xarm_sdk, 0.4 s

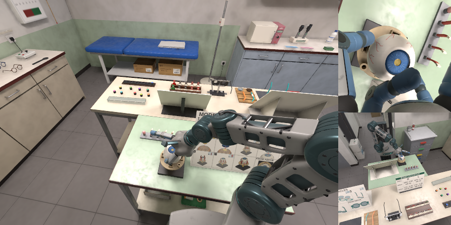R 376 219 142, 16 41 -90, 94 -33 2, 89, tips 0 -54 157, 126 0 136, 0 54 158, 24 0 99. Base. Camera 21 177 733, 71 12 -69, 17 -99 0
arm.set_servo_cartesian([376.2, 219.0, 141.8, 178.9, -26.4, 71.1])
arm.set_gripper_position(472)
arm.move_thumb(0.0, -54.0, 157.3)
arm.move_index(126.2, 0.0, 135.6)
arm.move_middle(0.0, 54.0, 157.6)
arm.move_ring(23.7, 0.0, 98.7)
base.move(0.0, 0.0, 0.0)

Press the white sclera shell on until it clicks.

arm.set_servo_cartesian([377.5, 218.8, 171.1, 180.1, -26.5, 70.5])
arm.set_gripper_position(471)
arm.move_thumb(0.0, -53.8, 157.3)
arm.move_index(125.9, 0.0, 136.1)
arm.move_middle(0.0, 54.4, 157.5)
arm.move_ring(23.6, 0.0, 98.7)
